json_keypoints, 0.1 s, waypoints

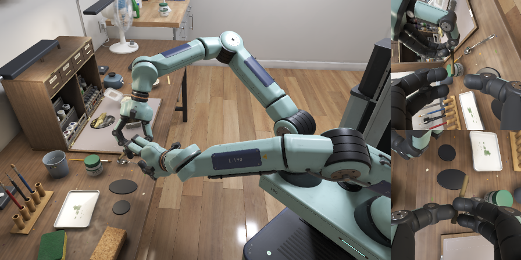R 567 -569 100, 44 16 -89, 64 -74 18, 0, tips 0 -13 159, 15 4 158, -15 13 161. L 593 -474 130, 11 -87 -49, -23 45 -86, 24, tips 0 24 159, 15 -22 160, -15 -22 160. Camera 893 182 775, -52 -61 -60, -76 65 0
{"right": {"points": [514.3, -587.9, 206.6, 560.2, -561.4, 98.5, 573.0, -576.3, 102.2], "thumb": [0.0, -12.9, 158.6], "index": [15.2, 4.2, 158.2], "middle": [-15.2, 13.2, 160.7]}, "left": {"points": [579.8, -369.7, 188.4, 588.3, -463.9, 111.3, 598.5, -483.6, 149.0], "thumb": [0.0, 23.9, 158.6], "index": [15.2, -22.3, 159.7], "middle": [-15.2, -22.4, 159.7]}}

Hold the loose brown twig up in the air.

{"right": {"points": [517.9, -585.0, 204.3, 557.6, -548.8, 96.5, 573.3, -560.7, 100.2], "thumb": [0.0, -8.1, 155.7], "index": [15.2, 3.4, 157.7], "middle": [-15.2, 8.0, 158.4]}, "left": {"points": [586.3, -396.4, 172.9, 594.2, -490.2, 95.3, 605.4, -510.1, 133.0], "thumb": [0.0, 24.1, 158.8], "index": [15.2, -22.6, 159.9], "middle": [-15.2, -22.6, 159.8]}}
